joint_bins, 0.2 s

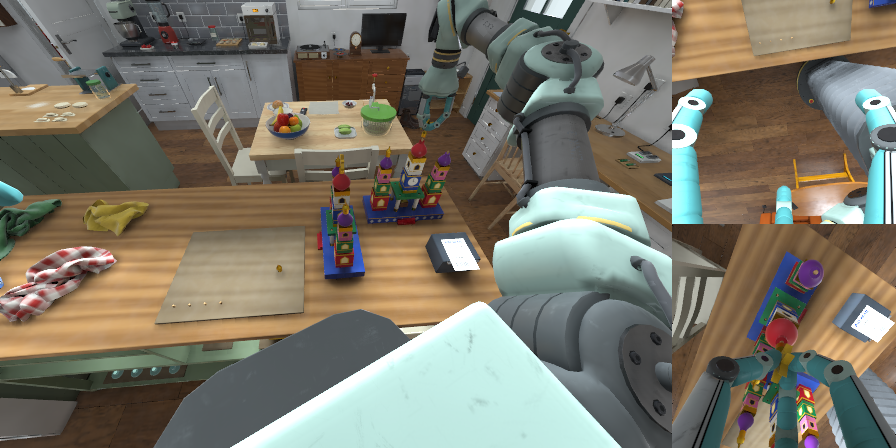R joints 112 48 -110 41 -123 121 -29, 559 -557 361, -1 -6 -100, -92 38 -2, 2, tips 0 -10 145, 5 7 145, -4 7 144. L joints 136 49 -94 104 -109 144 -85, 371 259 532, 0 0 -100, 0 -100 0, 142, tips 0 82 147, 71 -41 147, -71 -41 147. Torso joints 500. Base. Head -26 49. Camera 96 -35 671, 58 -28 -76, -44 -90 0

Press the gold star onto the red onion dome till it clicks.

125 123 126 117 130 131 120 98 128 128 128 128 128 128 128 128 128 128 128 128 128 128 128 128 255 128 128 128 128 128 128 128 128 128 128 128 128 128 128 128
